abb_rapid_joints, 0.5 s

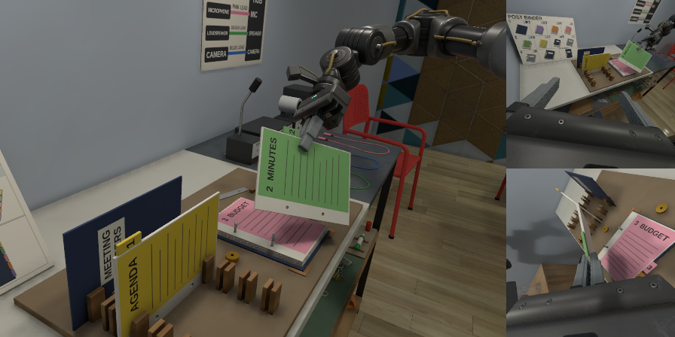R joints 100 72 -108 126 -31 13 -61, 460 -240 201, 25 75 -61, 57 -62 -54, 4. L joints -33 61 71 140 -60 27 -97, 357 377 308, 62 -70 -37, -77 -64 -6, 110. Torso joints 732. Base. Camera 448 435 419, 14 -91 -38, -98 -19 9
T_ROB_R: MoveAbsJ [99.6,72.4,-107.6,125.9,-30.9,13.3,-60.9], vmax, fine, tool0;
T_ROB_R: g_MoveTo 3.6;
T_ROB_L: MoveAbsJ [-33.5,60.9,70.7,139.7,-60.4,26.6,-96.8], vmax, fine, tool0;
T_ROB_L: g_MoveTo 110.0;
Set_torso [732.5];
Set_base [0.0,0.0,0.0];

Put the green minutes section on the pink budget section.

T_ROB_R: MoveAbsJ [90.3,76.2,-111.9,122.6,-12.8,12.5,-53.1], vmax, fine, tool0;
T_ROB_R: g_MoveTo 0.0;
